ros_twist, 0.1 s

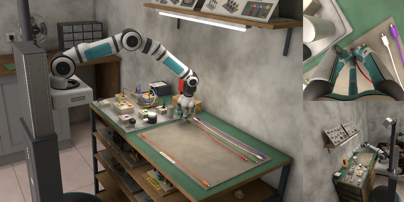R 691 -184 46, -1 18 -98, 5 -98 -18, 5, tips 0 -9 140, 10 -4 146, 9 8 144, -8 8 144, -10 -4 145. Base. Camera -353 -1459 817, 50 78 -38, 85 -53 2

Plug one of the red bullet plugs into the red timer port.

twist: {linear: {x: 0.001, y: -0.001, z: 0.078}, angular: {x: 0.00, y: 0.00, z: 0.00}}
gripper: {position: 0.030}
thumb: {thumb_x: 0.000, thumb_y: 0.000, thumb_z: 0.000}
index: {index_x: -0.001, index_y: 0.004, index_z: 0.012}
middle: {middle_x: 0.000, middle_y: 0.000, middle_z: 0.000}
ring: {ring_x: 0.000, ring_y: 0.000, ring_z: 0.000}
little: {little_x: 0.000, little_y: 0.000, little_z: 0.000}
cmd_vel: {linear: {x: 0.000, y: 0.000}, angular: {z: 0.00}}
